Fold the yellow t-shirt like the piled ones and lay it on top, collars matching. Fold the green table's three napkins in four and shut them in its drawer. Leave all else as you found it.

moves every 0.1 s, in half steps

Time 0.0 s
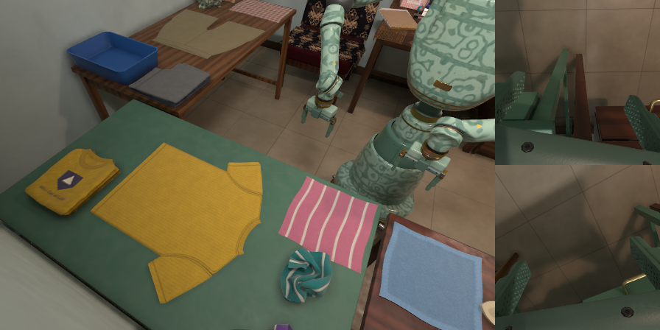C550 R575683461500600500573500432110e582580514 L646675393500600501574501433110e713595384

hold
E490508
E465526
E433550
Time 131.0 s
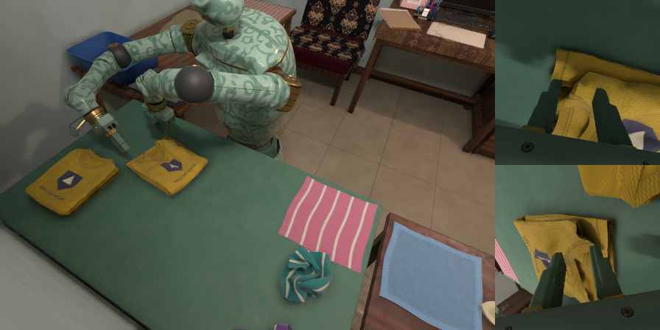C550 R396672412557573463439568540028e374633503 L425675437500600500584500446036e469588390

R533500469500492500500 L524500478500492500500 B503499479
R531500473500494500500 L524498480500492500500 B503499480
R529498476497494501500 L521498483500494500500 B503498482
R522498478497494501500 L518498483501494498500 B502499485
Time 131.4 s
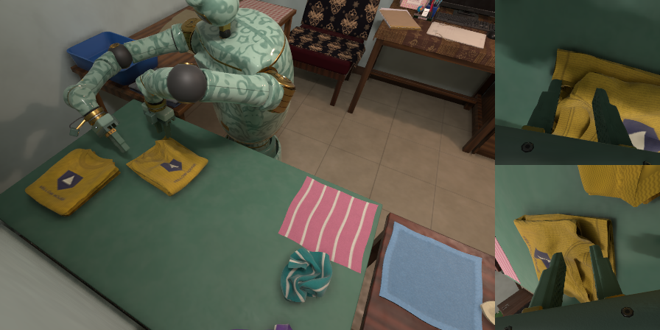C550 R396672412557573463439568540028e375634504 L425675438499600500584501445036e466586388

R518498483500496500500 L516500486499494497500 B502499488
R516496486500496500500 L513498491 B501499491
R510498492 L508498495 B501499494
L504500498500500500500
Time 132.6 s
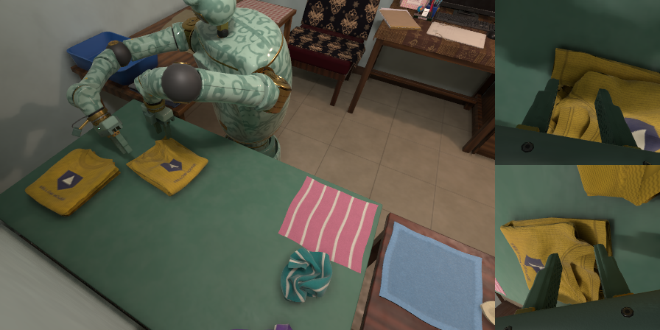C550 R398673411546584470431555547041e376629500 L425676437502600499583498444045e463585388

R511506493517502527500 L499502497
R514506492517500527504 L501502498497500498503
R514506492518500525500 L502500497
R511506493518502525505 L500500496499502497503
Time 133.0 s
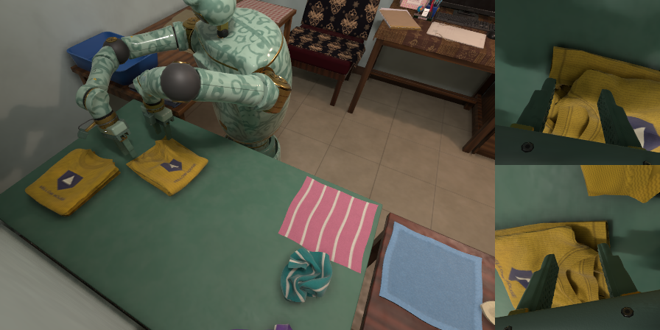C550 R400675409529594481423535553050e379622493 L425676436504600497583495444051e462585389

R511506493517502527500 L499500497499502497500
R512506491517502527504 L501502498498502496504
R514506492517500527500 L501500498497502498500
R513504494516500524500 L501500498
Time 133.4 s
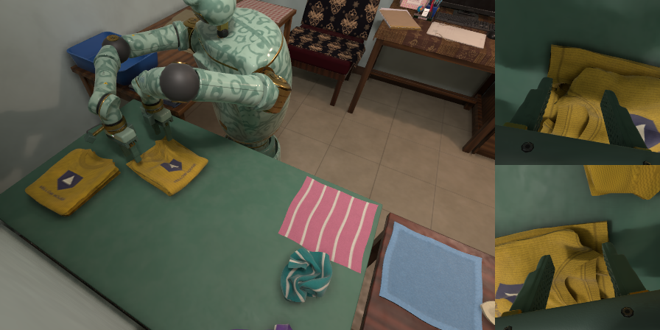C550 R403676408511599492419513557054e384616483 L425676436506600496582493443055e462586389

R507502497510502515500 L501500498498500499500
R503500499
hold
hold
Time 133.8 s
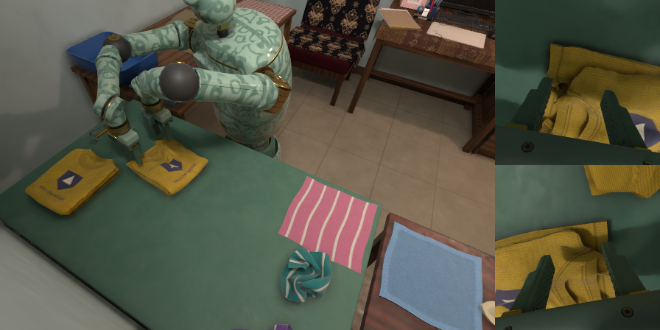C550 R403676407506600495419508558054e386614480 L425677435506600495582492443055e461586390

hold
hold
R500520500502498501500 L501520503502500501500
R500540500503498502500 L501540503502500504500
R500546500 L501544503
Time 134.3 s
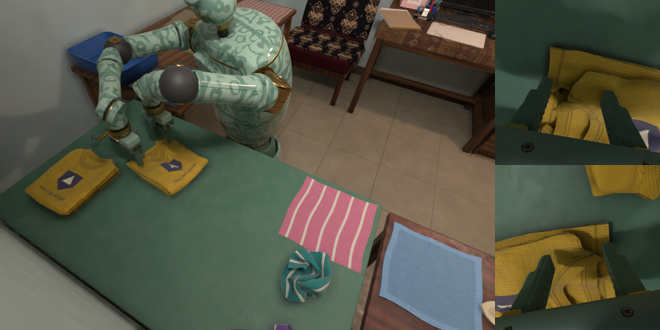C550 R403681407506600496418507557054e387616479 L425681436505600496582493443055e460589389

R499536502 L500536500
R501528503 L501532503
R502524501 L500528500
R500516500 L502518501
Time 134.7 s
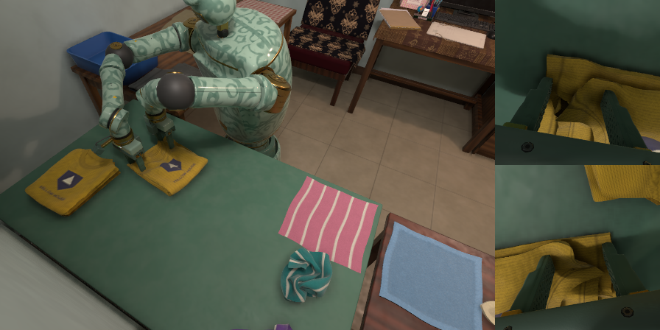C550 R403687407506600497418507557054e387620479 L424688436505600496582494443055e458593390

R500508500499500502490 L502506501500500500490
R504508498500500500490 L504506498500500500490
R507506497499500497490 L505506496501500498492
R507506497499500497494 L506506494499500497500
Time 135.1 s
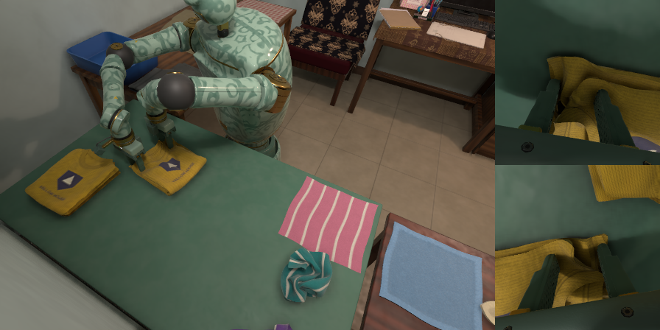C550 R403687407506600496418507557043e387620478 L425688436506600496582493443038e458593389

R508506495499500497490 L506506494499500497493
R508506495499500497500 L509506494
R508506495498500496490 L509506494498500499491
R508506495498500496490 L509506494498500496500
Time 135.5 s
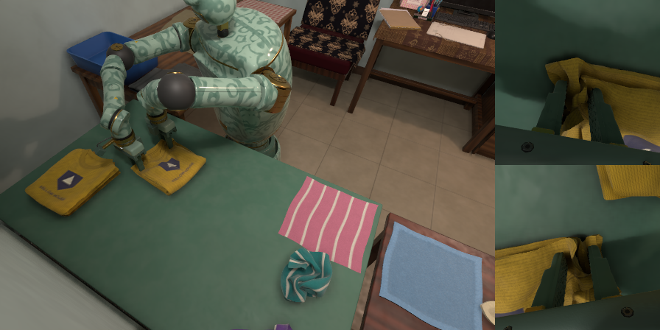C550 R405687406507600495418509557024e387621478 L426688435507600495582491443024e459593389

R508506495498502496493 L508508495496500495493
R510506495496500495500 L509506494497500493500
R509506496495500492491 L509506494497500493491
R508506495495500492491 L511508493495500492491
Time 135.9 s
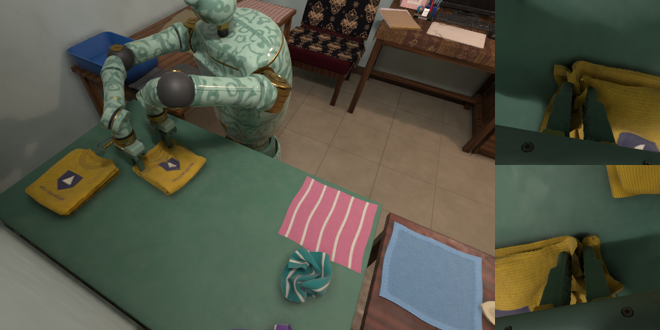C550 R406687405511599492419513557014e387622479 L427688434511599493581487443013e458592390

R508508495494500491493 L511506493494502491494
R509508494495500492493 L510506495495500492494
R505508496499500495495 L508508495499500495495
R504508498501500498495 L505506496499500497495
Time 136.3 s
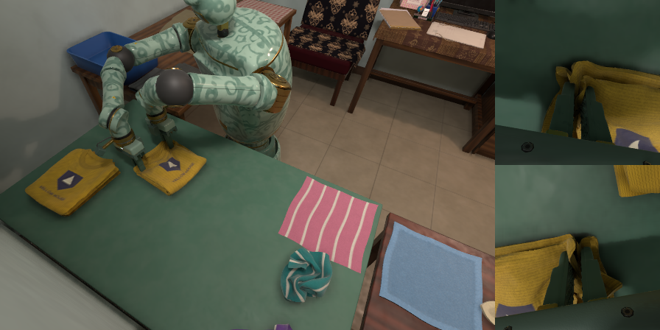C550 R407687404516598489420519556010e386624480 L429688433515598489581482444009e457592392

R504506498500500500495 L505504496499500497495
R504496498 L507496497
R504484498 L507484497500500500500
R507468497 L507468497
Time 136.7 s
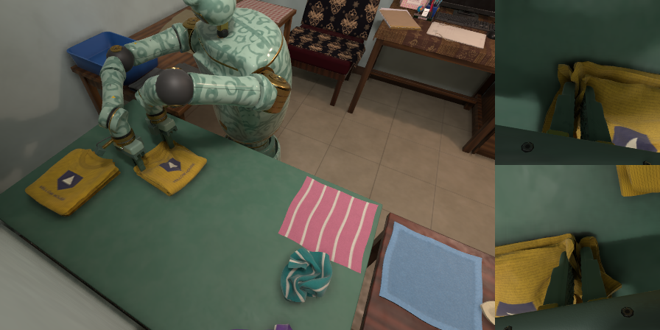C550 R407686404515598489420519556009e386623480 L429686432515598489581481444008e458591392

R510456495 L509454496
R512448491 L511448493
R514450492 L514450492
R510468495 L510468495
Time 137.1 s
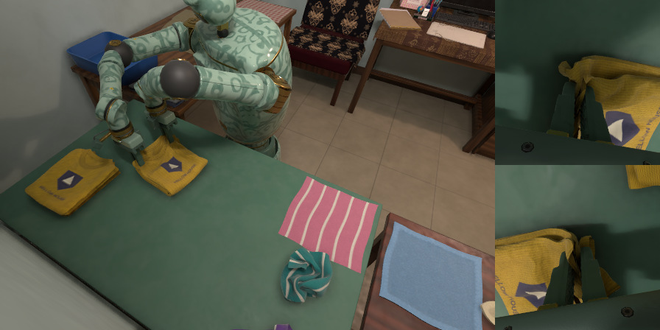C550 R410676402515598489420519556009e387617478 L432677431515598489581481444008e463584390

hold
R500498500 L500498500
hold
hold
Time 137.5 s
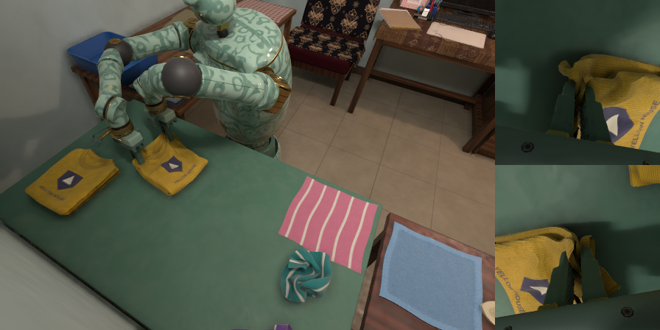C550 R410675402516598489420519556009e387616478 L432675431515598489580481444008e463583390

L502500501
hold
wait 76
R505490499502500501500 L507490497502500501500
R510484495502500504500 L512480496502500504500
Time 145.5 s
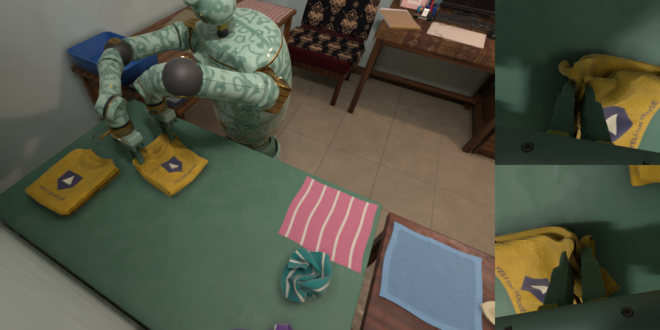C550 R411674402515598490420518557009e388616478 L433674430515598490581482444008e464582389

R514478492 L514476492502502504500
R514476492502502504500 L515476490502502504500
R512472491502502504500 L515474490
R516472489502502504500 L516472489502502504500
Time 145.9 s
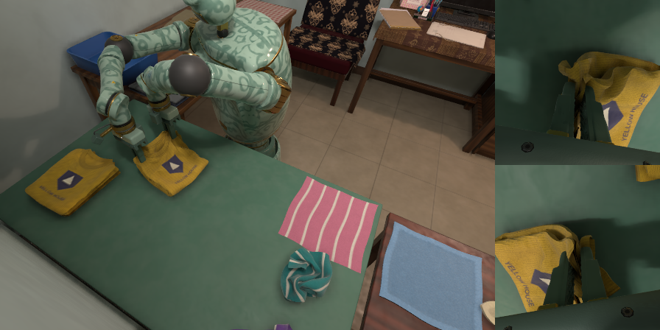C550 R413669400512599491420515558009e390612475 L436669428512599491580485443008e469579386

R515470490502502504500 L516470489502502504500
R513468489502502504500 L517468487502502504500
R511466490502504504500 L514466488503504502500
R509466489 L513464487503504502500
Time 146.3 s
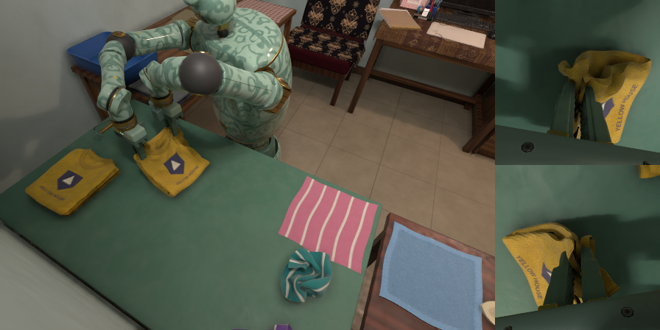C550 R416662397509599493421512560009e394607472 L439662425509599493579489440008e476575381

R506464490502504501500 L511464486502504501500
R503462490502506501500 L508462486500506500500
R500460493502508501500 L506460487500508500500
R495456492500510500500 L504458486500510500500
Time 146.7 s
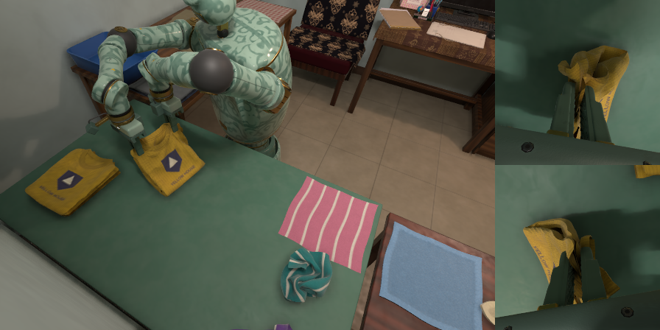C550 R416654395509599494423511563009e398603469 L440654422508599494577490436008e483572379

R492454493498512499500 L503454480498512499500
R488452493497516498500 L503452476497516498500
R485452491497522498500 L503450472495520497500
R483450490497524498500 L503450469496524495500
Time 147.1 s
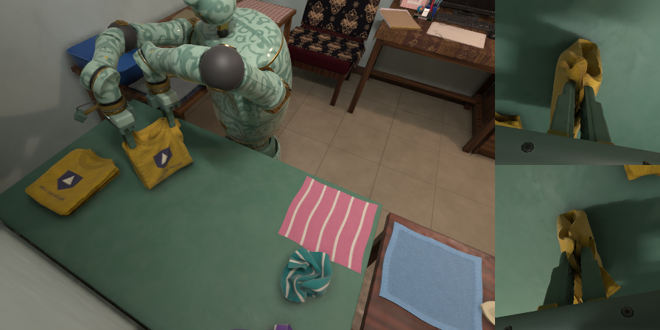C550 R413644393509599490432513572009e399598470 L440644417509599490568487428008e488569378

R481452489495524497500 L502452466496524495500
R480456490495524497500 L500458465493524496500
R478464489495524497500 L497464466493524496500
R478470489493524496500 L494468468493522496500
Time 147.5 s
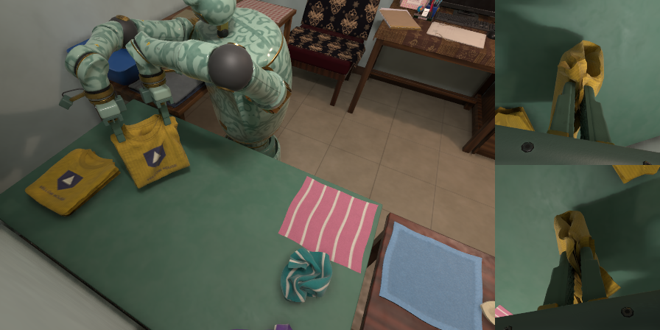C550 R409635391509598485446518582009e401594470 L440636409509598485554483417008e493568376

R477474491491522495500 L489474468491522495500
R474474493491522495500 L484476469490522494500
R468476495490522494500 L480476471488520493500
R465478495487522494500 L477478472487520494500
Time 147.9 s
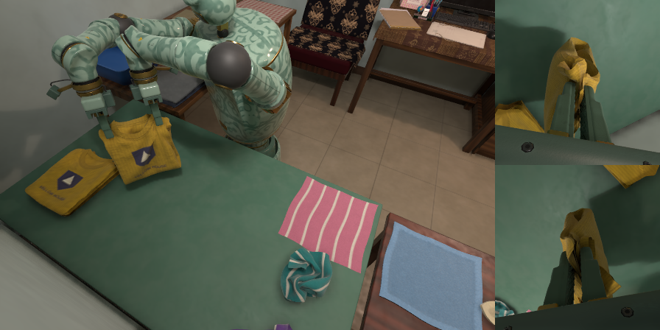C550 R403630389511597477461525588009e399593472 L436630403511597477540475412008e492567377

R462480498487520494500 L472480473486522496500
R460480497484520495500 L467480473484522495500
R457480497484522495500 L465482474484520495500
R457482497484522495500 L465484474484520495500
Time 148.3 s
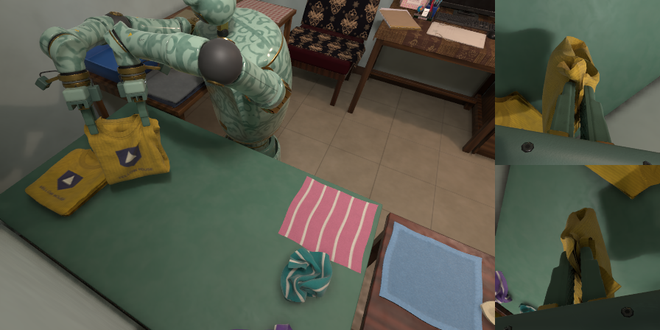C550 R394627389510593465476536590009e394594476 L429627397510593466525464410008e487567380

R457486497483520497500 L463486473483520497500e473512507
R457488497483520497500 L461488472482520499500
R457490497483520497500 L458490472482520499500
R458490496483520497500 L460490473482520499500
